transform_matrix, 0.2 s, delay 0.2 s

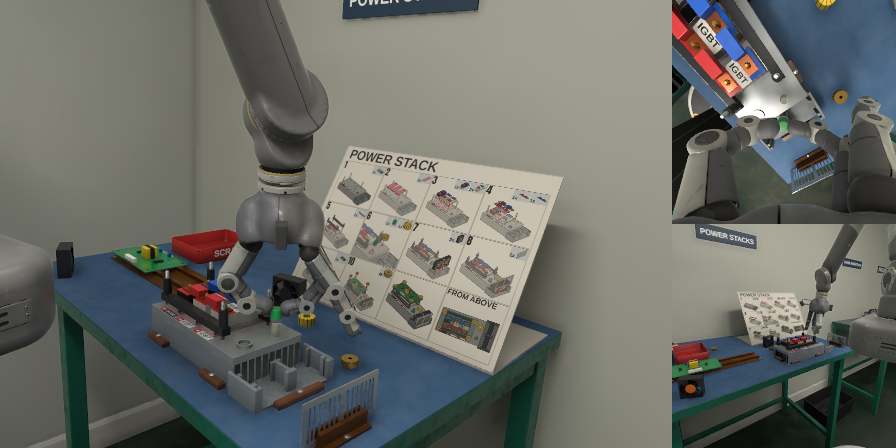R 423 -153 95, 9 7 -99, 61 -79 0, 8, tips 0 -18 157, 30 102 174, 0 14 160, -30 101 174. Base. Camera -133 -564 391, 84 49 -24, 52 -85 6
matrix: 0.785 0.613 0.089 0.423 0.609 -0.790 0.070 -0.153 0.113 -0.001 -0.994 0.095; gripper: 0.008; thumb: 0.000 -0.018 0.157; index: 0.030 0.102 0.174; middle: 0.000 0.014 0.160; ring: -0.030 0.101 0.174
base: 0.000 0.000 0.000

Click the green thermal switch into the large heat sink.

matrix: 0.566 0.821 0.078 0.392 0.812 -0.571 0.115 -0.125 0.139 -0.002 -0.990 0.080; gripper: 0.000; thumb: 0.000 -0.004 0.150; index: 0.030 0.108 0.170; middle: 0.000 -0.008 0.146
